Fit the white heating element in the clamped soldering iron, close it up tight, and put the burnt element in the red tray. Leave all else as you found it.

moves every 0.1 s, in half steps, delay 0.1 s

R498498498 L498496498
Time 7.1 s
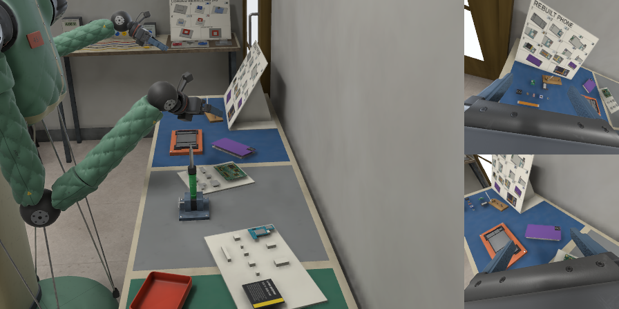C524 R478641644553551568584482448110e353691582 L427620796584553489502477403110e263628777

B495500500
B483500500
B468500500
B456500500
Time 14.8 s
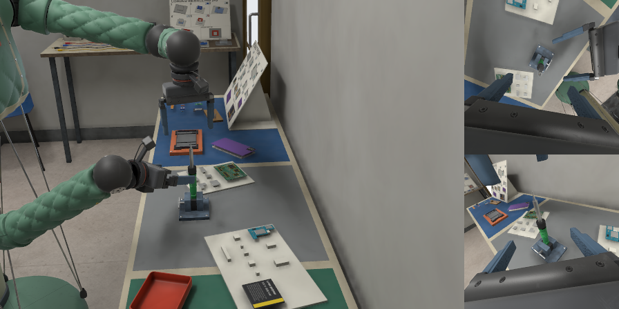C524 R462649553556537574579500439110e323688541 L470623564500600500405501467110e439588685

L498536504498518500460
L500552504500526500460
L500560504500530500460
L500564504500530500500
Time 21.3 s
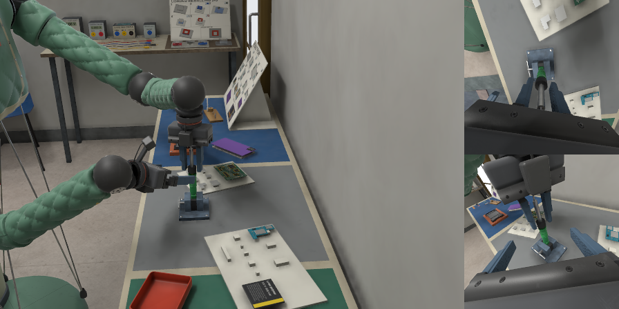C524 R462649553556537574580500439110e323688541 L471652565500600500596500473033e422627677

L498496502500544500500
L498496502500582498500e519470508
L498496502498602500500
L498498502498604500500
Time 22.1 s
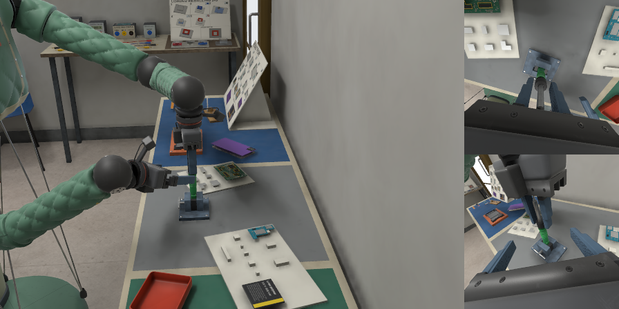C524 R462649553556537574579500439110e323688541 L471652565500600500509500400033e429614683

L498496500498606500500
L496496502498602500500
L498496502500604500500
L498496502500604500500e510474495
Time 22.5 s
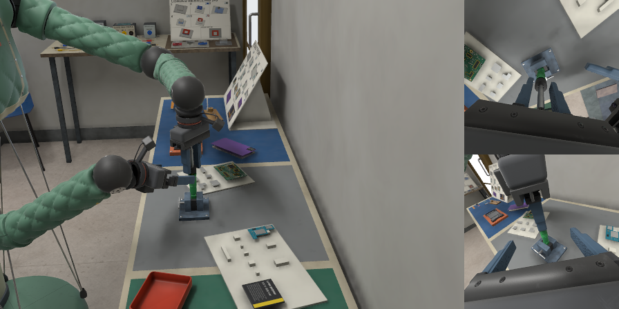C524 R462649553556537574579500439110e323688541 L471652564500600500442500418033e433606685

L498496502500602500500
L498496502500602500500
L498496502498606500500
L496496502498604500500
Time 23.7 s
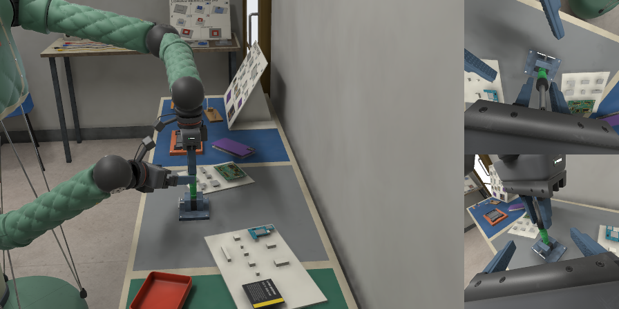C524 R462649553556537574579500439110e323688541 L471652565500600500485500599033e439588687

L498496502500604500500
L496496502500604500500
L498496502500604500500
L498496502500598500500
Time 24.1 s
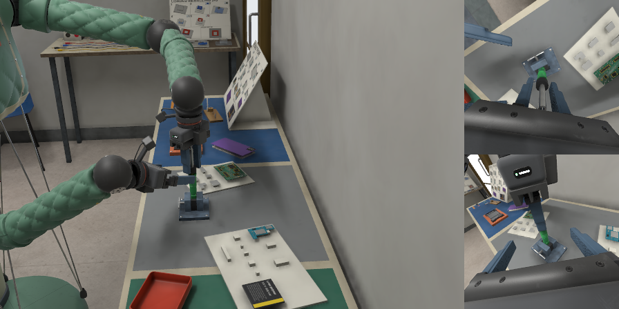C524 R462649553556537574579500439110e323688541 L471652565500600500560500580033e439584687

L498496500500562500500
L496496500500520500500
hold
hold
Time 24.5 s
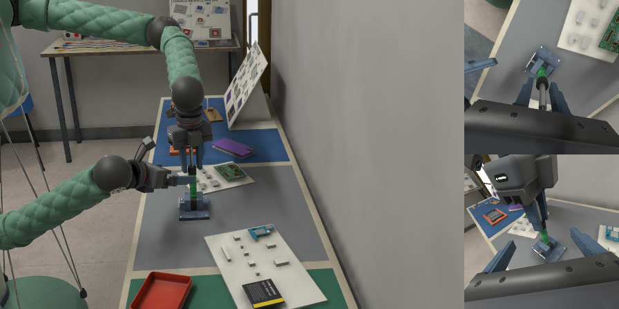C524 R462649553556537574579500439110e323688541 L471652564500600500590500544033e440581686

L498498504
hold
hold
L498496504
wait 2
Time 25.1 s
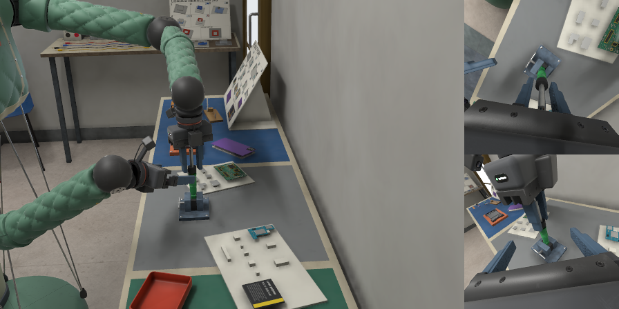C524 R462649553556537574580500439110e323688541 L471652565500600500590500545033e440581687

hold
L498498500500500500467
L498498500498494500500
L498496502498456500500
L498496502500416500500
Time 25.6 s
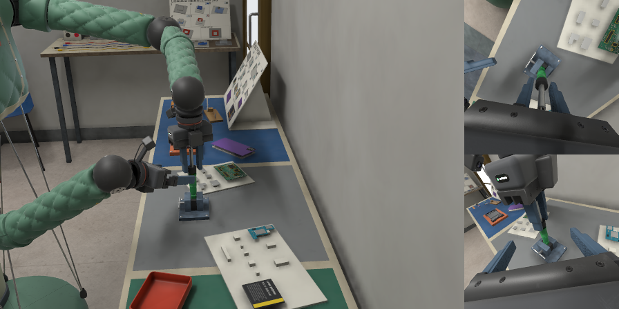C524 R462649553556537574580500439110e323688541 L471652565500600500589500546022e440582687

L498496502500398500500e495526488
L496496502500396500500
L496496502500398500500
L496496502500394500500
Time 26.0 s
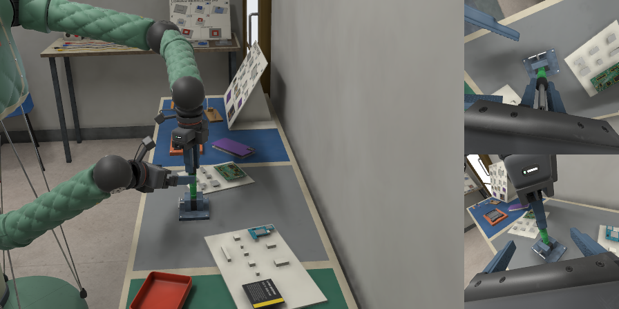C524 R462649553556537574580500439110e323688541 L471652565500600500547500588022e439585687

L498496500498396500500
L498496500498398500500e491534491
L498496500498394500500
L496496500498394500500
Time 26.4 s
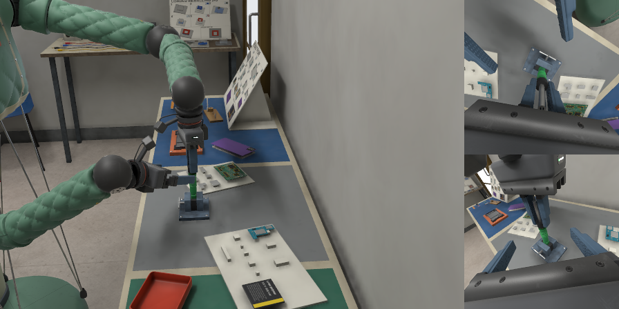C524 R462648553556537574580500439110e323688541 L471652565500600500461500592022e438590687

L498496500498394500500
L498496500498398500500
L498496500498398500500
L498496500498394498500e489534491
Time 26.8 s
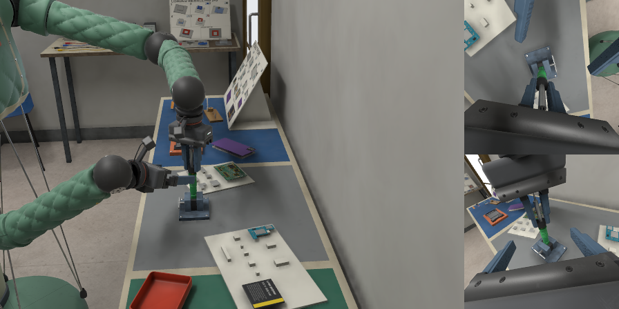C524 R462649553556537574580500439110e323688541 L471652565500600501407499537022e437595686

L498496500498394498500
L498498500498398498500
L498498500498396498500
L498498500498396498500e485540489
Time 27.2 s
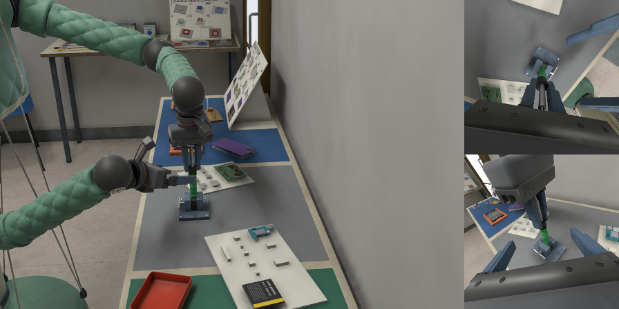C524 R462648553556537574579500439110e323688541 L471652565499600501409500459022e435601685

L498496502498394498500
L498496502498394498500
L500496502498396498500
L498498502498396498500e480542484
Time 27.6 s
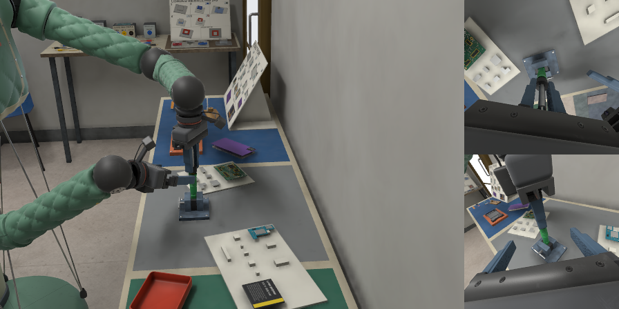C524 R462649553556537574579500439110e323688541 L471652565500600500456500410022e432608684

L498498500500398498500
L498498500500394500500
L500496500500396500500
L498496502498398498500e477540476
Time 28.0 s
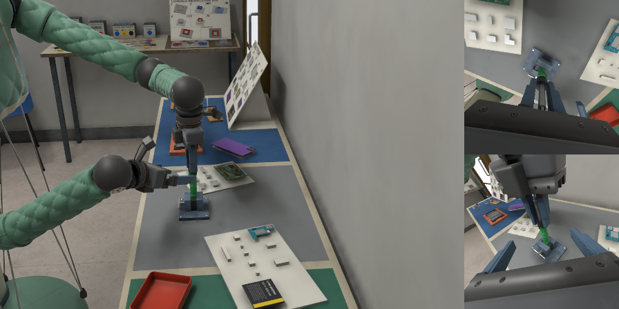C524 R462648553556537574580500439110e323688541 L471652565500600500543500410022e428617682

L498496502498396498500
L498496502500402498500
L498496500500440500500
L498498502
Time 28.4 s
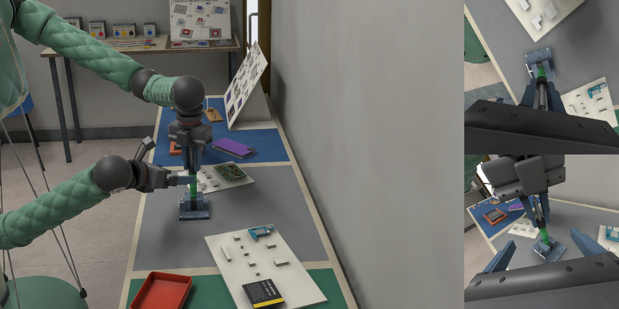C524 R462649553556537574580500439110e323688541 L471651565500600500594500465022e423625678

hold
hold
hold
L498496502500498498500
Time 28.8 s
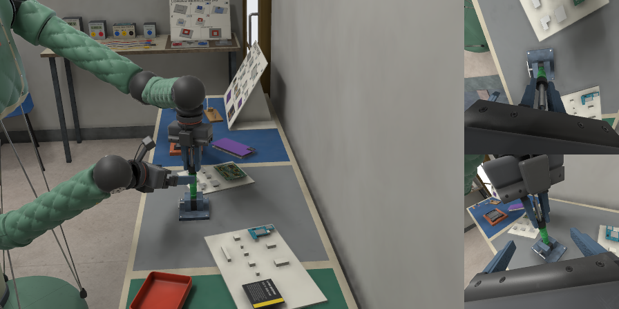C524 R462649553556537574580500439110e323687541 L471652565499600500596501473022e422626678

L498496500500498498511
hold
hold
hold
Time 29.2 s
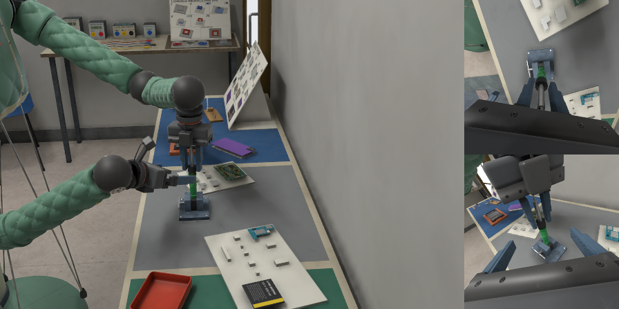C524 R462649553556537574580500439110e323688541 L471652565500600500596500474033e422626677

L498496502498524500500
L498496502500566500500
L498496504500596500500e523462510
L498498502500602500500
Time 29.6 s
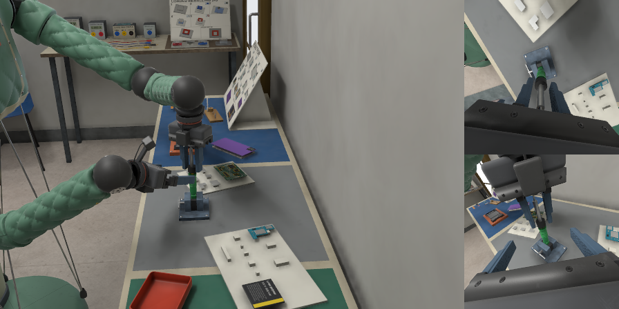C524 R462649553556537574579500439110e323688541 L471651565500600500582500443033e424623679

L496498502500602500500
L498494502498602500500
L498496502498604500500
L498496502500606500500e514468501
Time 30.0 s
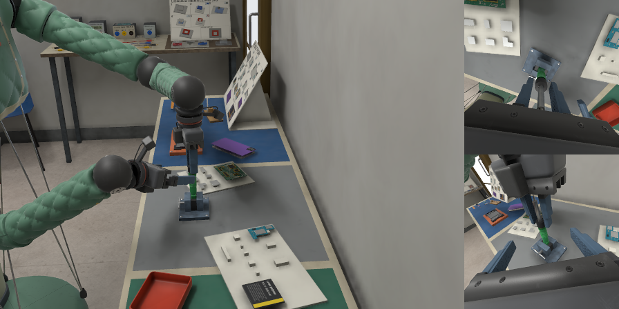C524 R462649553556537574579500439110e323688541 L471652565500600500518500402033e429614683

L498496502500604500500
L496496502500602500500
L498496502498602498500
L498496502498604500500
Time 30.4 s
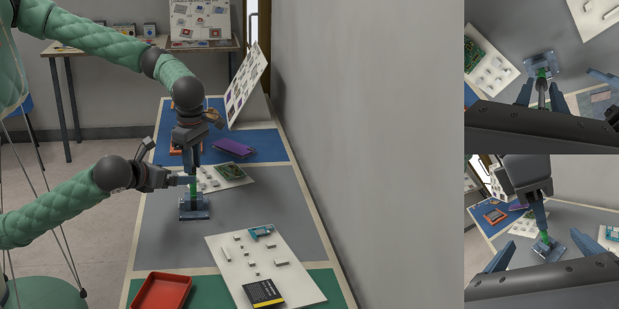C524 R462649553556537574579500439110e323688541 L471652565500600500443500418033e433607685

L498496502500604500500
L498496502500606500500e507478493
L498496502500604500500
L496496502500602500500
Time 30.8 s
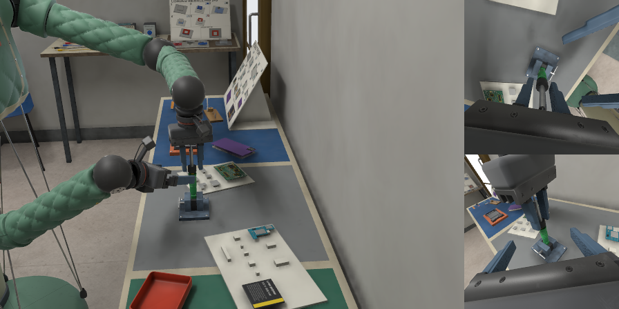C524 R462649553556537574580500439110e323688541 L471652565500600500401500483033e435600686

L496496500500606500500
L498496500498604500500
L498496502498604500500
L498496504500606500500
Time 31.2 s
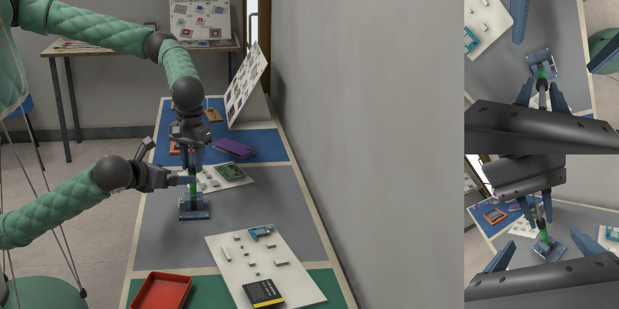C524 R462649553556537574580500439110e323688541 L471652565500600500413500550033e437593687

L496496502500604500500e503488490
L498494500500604500500
L498498502500604500500
L498496502500604500500
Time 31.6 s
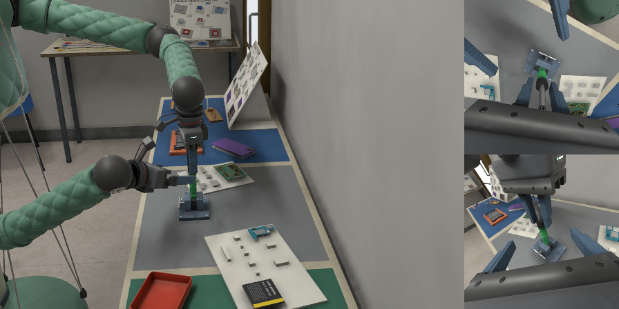C524 R462649553556537574579500439110e323688541 L471652565500600500485500599033e438589687

L498496502500604500500
L496496502500604500500
L498496502498602500500
L498496502498606500500
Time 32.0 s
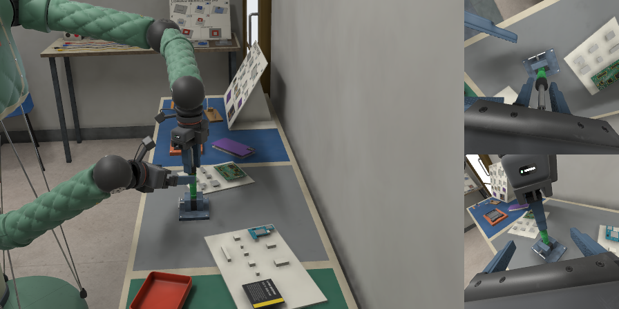C524 R462649553556537574579500439110e323688541 L471652565500600500560500580033e440584687

L498496502500580498500
L498496502500538498500
L498498500500510500500
hold
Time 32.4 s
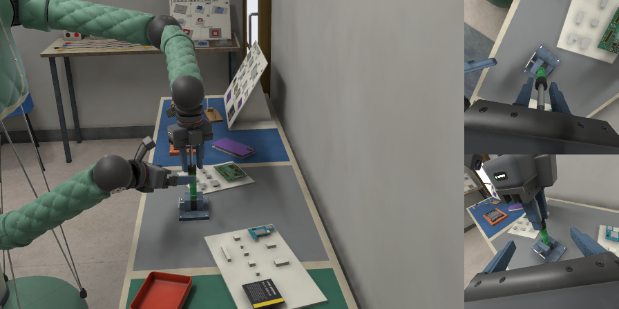C524 R462649553556537574580500439110e323688541 L471651565500600500589500545033e440581687

L496496502500500500500
L496496502500500500467
hold
hold
hold
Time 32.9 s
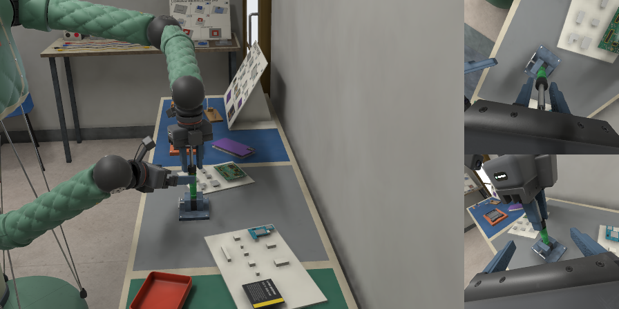C524 R462649553556537574580500439110e323688541 L471652565500600500590500544032e440581687

hold
hold
L498496502500476500500e497518488
L498496502500434500500
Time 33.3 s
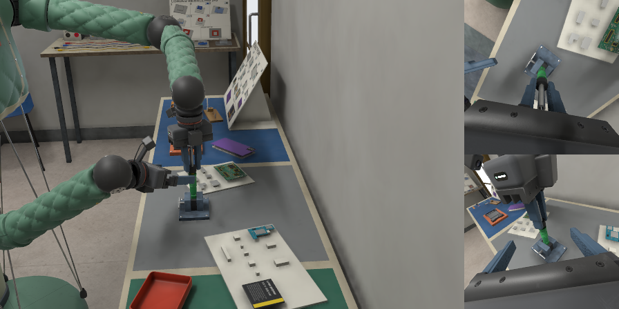C524 R462649553556537574580500439110e323688541 L471652565500600500590500544022e440581687

L498498502500406500500
L498496502500396500500
L496496502500398500500
L496496502500398500500
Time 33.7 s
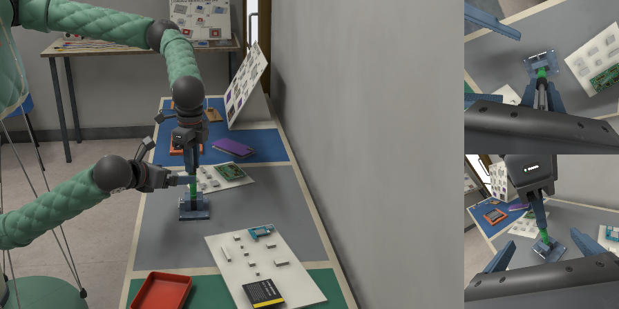C524 R462649553556537574579500439110e323688541 L471651565500600500546500589022e439584687

L496496502498394500500
L496496500498396500500e493532489
L498496500500396500500
L498496500500396500500
